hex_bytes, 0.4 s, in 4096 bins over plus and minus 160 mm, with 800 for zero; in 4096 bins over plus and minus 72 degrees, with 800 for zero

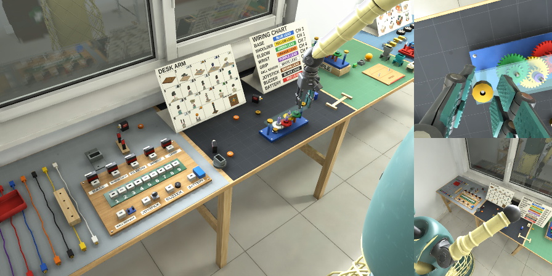R 446 912 1278, 0 100 0, -99 0 -11, 31. Base. Camera 1017, 0 66 75, 100 0 0

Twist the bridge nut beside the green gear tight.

8018048038017FD547B80800800800
